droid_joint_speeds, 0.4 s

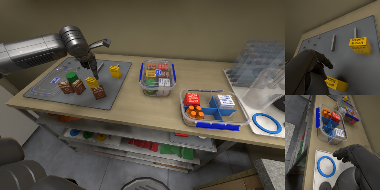R joints 97 71 -75 64 120 -98 -75, 459 -479 1021, 0 1 -100, 26 97 1, 96, tips 15 -12 123, 21 106 124, 4 106 125, -13 107 122, -28 104 102. L joints 125 72 -116 110 64 -81 78, 487 421 983, -1 -1 -100, -78 -63 1, 42, tips 15 -7 124, 15 -86 126, 6 -43 74, -10 -40 66, -22 -39 60. Torso joints 248. Base. Head 19 43. Camera 109 27 1336, 63 24 -74, 33 -94 -3

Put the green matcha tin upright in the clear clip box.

[0.01, 0.00, 0.00, 0.00, 0.00, 0.00, 0.00, 0.00, 0.000, 0.000, 0.000, 0.000, 0.000, 0.000, 0.000, 0.000, 0.000, 0.000, 0.000, 0.000, 0.000, 0.000, 0.000, 0.00, 0.04, -0.10, -0.64, -0.07, -0.22, 0.30, 0.56, 0.000, 0.000, 0.000, 0.000, 0.000, 0.000, 0.000, 0.000, 0.000, 0.000, 0.000, 0.000, 0.000, 0.000, 0.000, -0.002, 0.000, 0.000, 0.000, 0.00, 0.00]
